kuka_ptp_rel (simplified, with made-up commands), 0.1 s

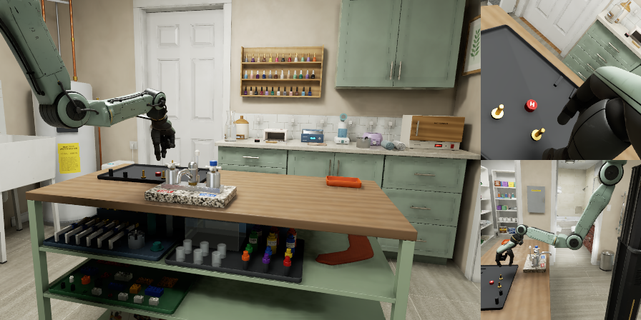R joints 8 17 86 15 -69 -24, 685 -11 935, 0 1 -100, 96 27 1, 24, tips 20 26 149, 20 86 150, 8 53 89, -13 48 79. Torso joints 786. Base. Camera -400 -786 1143, 92 35 -17, 36 -93 2

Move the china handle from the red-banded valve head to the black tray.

PTP_REL {A1 0.93, A2 -1.81, A3 3.63, A4 -1.63, A5 -1.22, A6 3.41}
GRIP(23.6)
